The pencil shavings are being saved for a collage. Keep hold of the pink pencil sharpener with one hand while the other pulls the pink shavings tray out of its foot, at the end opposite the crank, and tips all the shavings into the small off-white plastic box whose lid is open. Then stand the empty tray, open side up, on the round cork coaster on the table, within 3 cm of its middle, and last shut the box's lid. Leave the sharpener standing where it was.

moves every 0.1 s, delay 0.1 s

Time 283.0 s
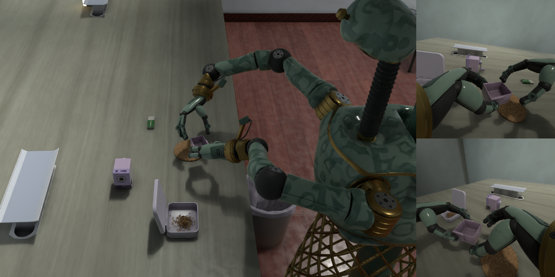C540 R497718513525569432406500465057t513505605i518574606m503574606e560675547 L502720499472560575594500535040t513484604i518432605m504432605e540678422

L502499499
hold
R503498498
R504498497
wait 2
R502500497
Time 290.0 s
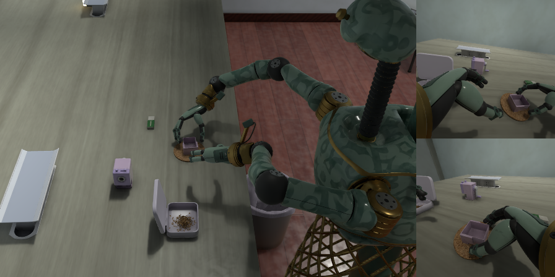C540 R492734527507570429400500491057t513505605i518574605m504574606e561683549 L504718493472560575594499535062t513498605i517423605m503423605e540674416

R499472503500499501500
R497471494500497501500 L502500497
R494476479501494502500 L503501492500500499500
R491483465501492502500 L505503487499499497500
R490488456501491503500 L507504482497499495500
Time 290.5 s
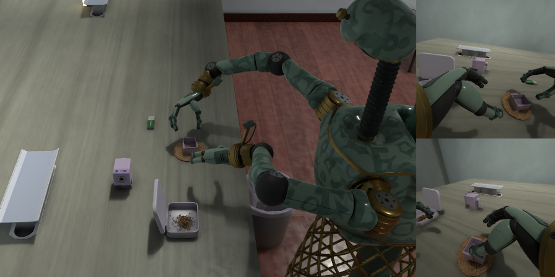C540 R489721524510571430401498484057t513505605i518574605m504574606e560677548 L505718491473560575594498535062t513498605i517423605m503423605e540674415

R489492451501491503500 L508505478496499493500
R489493449501490504500 L509506475496499493500
R489493449501490504500 L510507473496499493500
R489493450501491504500 L510507473496499492500
R490493450501493505500 L510507473496499492500
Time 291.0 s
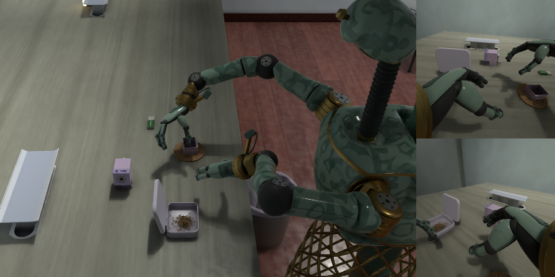C540 R482717497518573434406493466057t513505605i518574605m504574606e549674538 L509722478480568570592489537062t513498605i517423605m503423605e540671406

R491493450501494507500 L511507473496498492500e503499480
R492492449501495508500 L511507473497497492500
R492493449501495508500 L511507473497497492500
R493493451501496508500 L510507474496497493500
R494493456500497507500 L509506477497497494500
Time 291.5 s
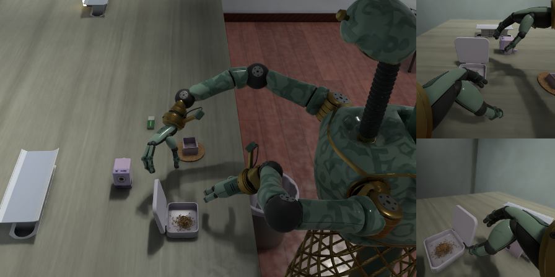C540 R476713470516577438412482455057t513505605i518574605m504574606e541673524 L514726463488575565588478542062t513498605i517423605m503423605e542669395

R495494463500497506500 L509505480498497494500
R497496473500498504500 L507504485498498496500
R499497483500499503500 L504502491498499498500
R501499493500499502500 L502501496
L502501500500500499500
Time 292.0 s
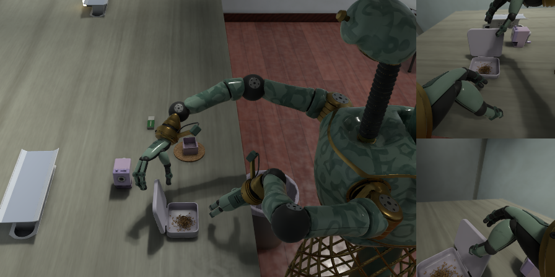C540 R472711454512579439416475451057t513505605i518574605m504574606e537675511 L517728454491578561584473547062t513498605i517423605m503423605e545668388

R503500500
hold
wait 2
R503500501
R503500502
hold
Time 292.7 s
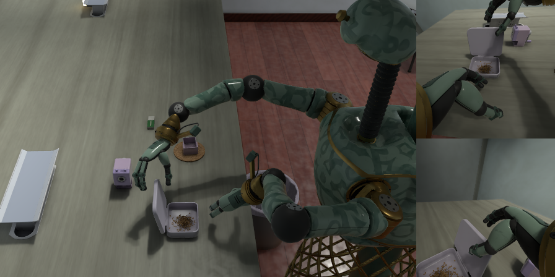C540 R472711454512578439416475451057t513505605i518574605m504574606e537675511 L518729455492578562584472547062t513498605i517423605m503423605e545668388

hold
hold
R504502500 L499501500
R505505500 L497504501
R506508500 L494508502
R507511501 L492510503500500501500
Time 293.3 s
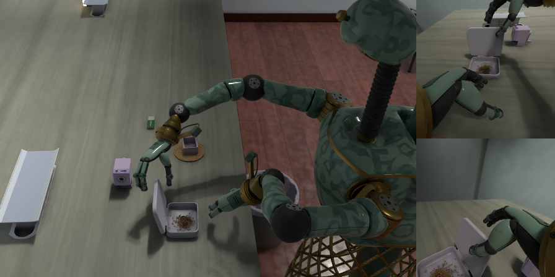C540 R473712454512579439416475451057t513505605i518574605m504574606e537675512 L517729455492578562584472547062t513498605i517423605m503423605e544668388

R508514500 L491510503
R508514500 L491509503
R510511501501499499500 L494507502
R514506501502497499500 L498504501
R519500502503494498500
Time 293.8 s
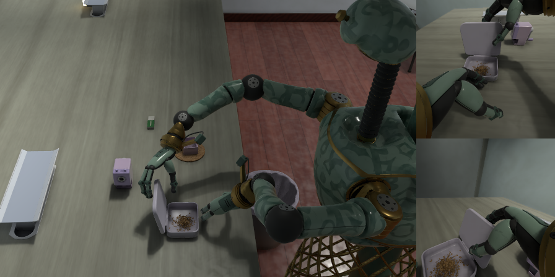C540 R476719455513579440416476451057t513505605i518574605m504574606e537677515 L512734457491578562584473547062t513498605i517423605m503423605e543672391

R524496502503492497500
R526495502504490497500
R526497503505488497500
R526501503506487496500 L503497498
R526506502506487496500 L507494498
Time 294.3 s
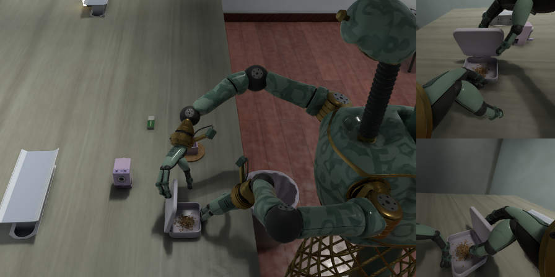C540 R488718456526582448425483436057t513505605i518574605m504574606e539672519 L512735457491578562584473547062t513498605i517423605m503423605e542672391

R523511501507487497500 L511490497
R521515502507487497500 L514487496
R517517501506487497500 L512489496
R513517500506488497500 L509492498
R509516500505491498500 L505496499
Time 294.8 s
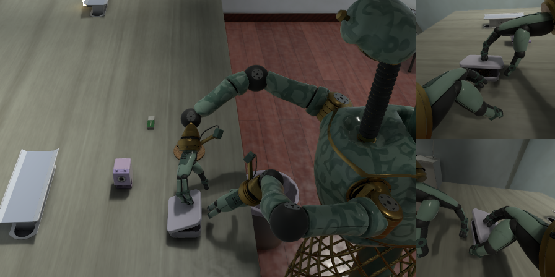C540 R500725458542585467442496418057t513505605i518574605m504574606e539672517 L516729455491578562584473547062t513498605i517423605m503423605e544668389

R506513500503494499500
R504510500
R503510501501499499500m499500500
R503510501
R503510500
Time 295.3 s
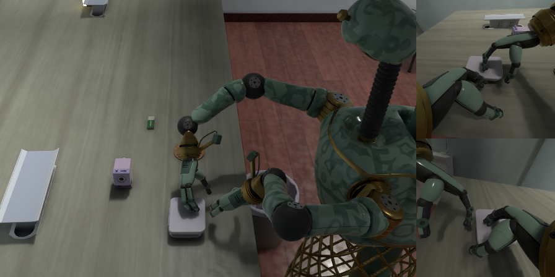C540 R502730458546585475450501413057t513505605i518574605m506575604e537675513 L518728455491578562584473547062t513498605i517423605m503423605e545667389

R502510500
Rm496499503
R503509500
Rm495499504
Rm494499504
hold
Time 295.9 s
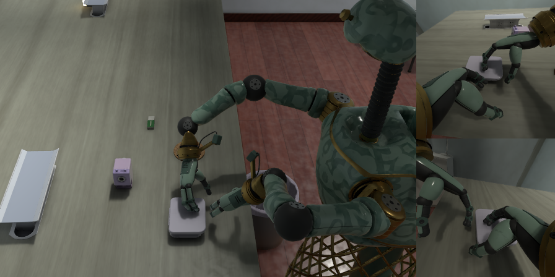C540 R502730458545585474451499413057t513504605i518574605m506574603e537676513 L518728455491578562584473547062t513498605i517423605m503423605e545668389

Rm494499504
L499500500
hold
Rm494500503 L499501500
hold
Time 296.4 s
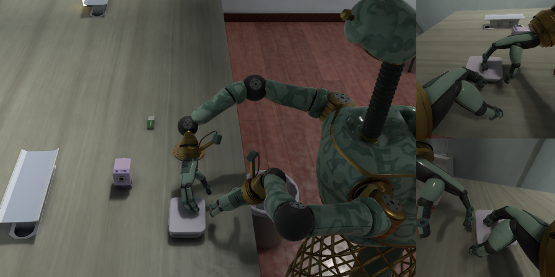C540 R502730458545585473451499413057t513504605i518574605m505574605e537676513 L518728455491578562584473547062t513498605i517423605m503423605e545668389

Rm493500502
L500500500
R503510501m493500502 L501499499
R502506501m493501502 L502497498e501501497
R503499501 L504494495
R504490502 L506490492
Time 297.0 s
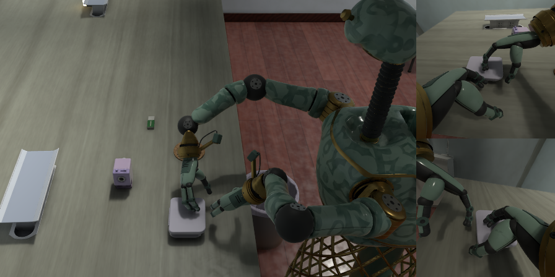C540 R502729458546585474451500413057t513504605i518574605m502574606e537676513 L518727454491578562584473547062t513498605i517423605m503423605e545668388

R507479506m496500501e505486509 L510485489
R512468511m502499499 L514482487
R517466514m504499498 L516482488
R519470516m504500498 L513484489
R516478515m504500499 L509488491
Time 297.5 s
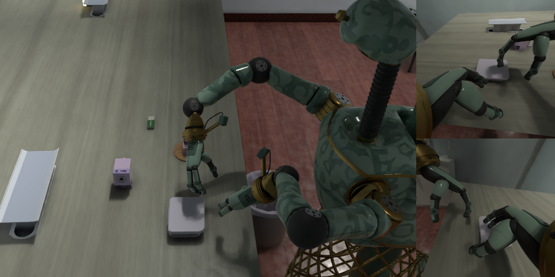C540 R507716463546585476451502413057t513504605i518574605m501574606e541666520 L523719448491578562584473547062t513498605i517423605m503423605e551663381

R511486510 L505492494
R506493506 L502496496
R503497502 L501499498
hold
hold
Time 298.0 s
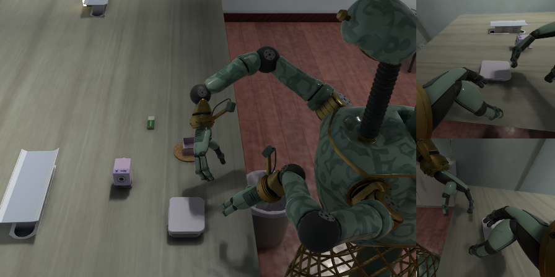C540 R511710467547585476451502413057t513504605i518574605m504574605e546661525 L525716445491578562584473547062t513498605i517423605m503423605e554660377

hold
hold
hold
R500501500 L502501500
hold
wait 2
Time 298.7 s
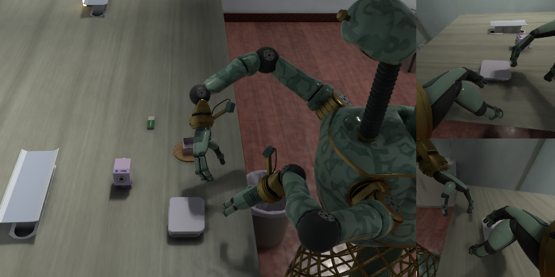C540 R510710467547585476451502413057t513504605i518574605m504574605e546661525 L525716445491578562584473547062t513498605i517423605m503423605e554660377

hold
hold
hold
hold
hold
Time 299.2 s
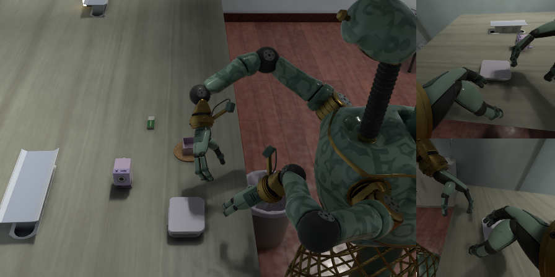C540 R510710467547585476451502413057t513504605i518574605m504574605e546661525 L525716445491578562584473547062t513498605i517423605m503423605e554660377

hold
hold
hold
hold
hold
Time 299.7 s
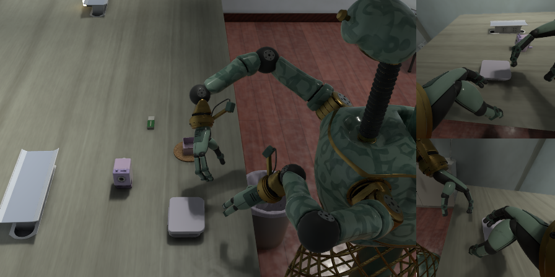C540 R510710467547585476451502413057t513504605i518574605m504574605e546661525 L525716445491578562584473547062t513498605i517423605m503423605e554660377

done
